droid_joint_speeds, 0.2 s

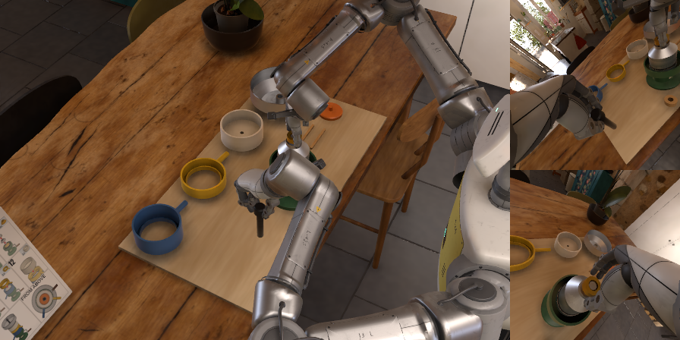R joints 118 67 -111 111 -92 94 -50, 536 -288 241, -1 0 -100, 32 -95 0, 49, tips 13 18 134, 26 83 135, 7 83 135, -11 43 71. L joints 86 54 -59 131 72 -82 68, 550 32 304, -1 0 -100, -87 50 0, 19, tips 15 -31 134, 26 -66 136, 6 -66 135, -11 -47 60. Torso joints 644. Base. Camera 314 924 1396, 18 -67 -72, -97 -25 -1

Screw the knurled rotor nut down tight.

[-0.03, 0.60, 0.19, 0.54, -0.67, -0.82, -1.63, 0.53, 0.000, 0.000, 0.000, 0.000, 0.000, 0.000, 0.000, 0.000, 0.000, 0.000, 0.000, 0.000, 0.00, 0.00, 0.00, -0.01, 0.00, 0.00, 0.00, 0.96, 0.000, 0.000, 0.000, 0.000, 0.000, 0.000, 0.000, 0.000, 0.000, 0.000, 0.000, 0.000, 0.000, 0.000, 0.000, 0.00]
